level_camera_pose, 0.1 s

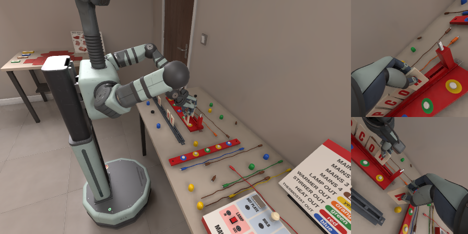R 105 541 751, 6 100 2, 92 -6 40, 1, tips 13 31 104, 19 45 106, 6 45 105, -8 37 47. L 161 614 927, 14 98 -13, -91 8 -40, 1, tips 13 -32 104, 20 -45 106, 6 -45 105, -9 -36 47. Base. Camera 714, 4 60 80, 100 -7 0
R526635438506600502592494540001t500500500i500500500m500500500r500500500 L540654482514598487409508460001t500500500i500500500m500500500r500500500 B500500500

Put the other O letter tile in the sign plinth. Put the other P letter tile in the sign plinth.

Rt501512496i499493497m499493497 L542655482515598488409510460000t503485495i498508497m499505497
